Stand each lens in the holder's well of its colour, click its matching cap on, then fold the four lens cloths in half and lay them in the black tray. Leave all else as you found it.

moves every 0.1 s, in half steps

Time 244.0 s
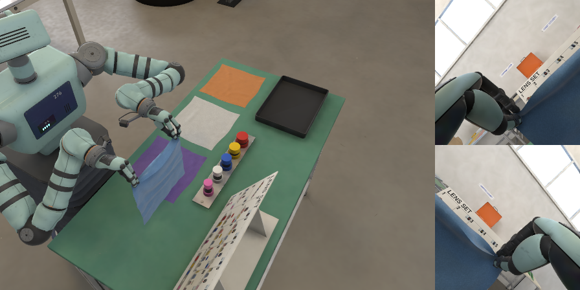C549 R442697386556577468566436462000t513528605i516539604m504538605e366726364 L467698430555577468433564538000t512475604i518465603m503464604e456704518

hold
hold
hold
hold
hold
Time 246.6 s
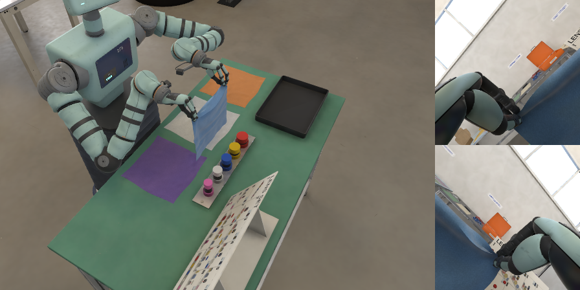C549 R483697455556577468566436462000t513528605i516539604m504538605e408726433 L508697499555577468433564538000t512475604i518465603m503464604e497704587

B501573500
B501572500
B501570500
B501568501
B501566501
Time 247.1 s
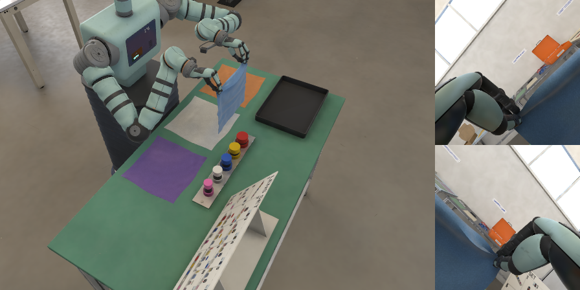C549 R504697489556577468567436462000t513528605i516539604m504538605e428726467 L529698534555577468433564538000t512475604i518465603m503464604e517704621

B501563500
B501559500
B501555500
L495496497 B501551500
B501546500
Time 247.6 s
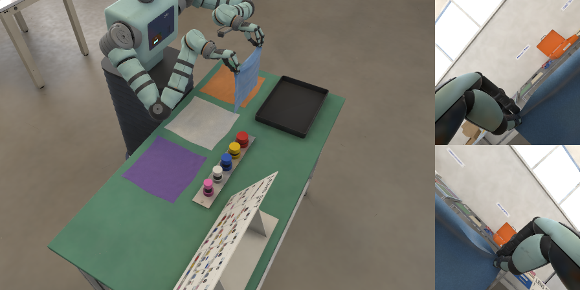C549 R520697517556577468567436462000t513528605i516539604m504538605e444726494 L545698561555577468433564538000t512475604i518465603m503464604e534704648

B501541500
B501535500
B501529500
B500523500
B500517500
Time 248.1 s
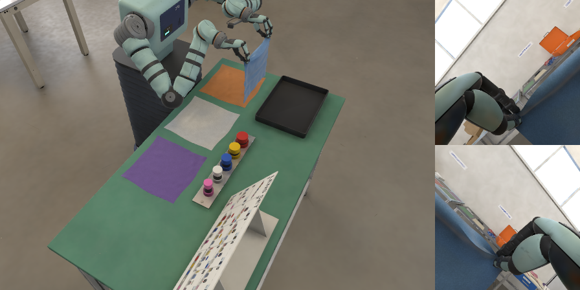C549 R530697532556577468567436462000t513528605i516539604m504538605e453726509 L555698577555577468433564538000t512475604i518465603m503464604e543704663

B500510500
hold
hold
hold
hold
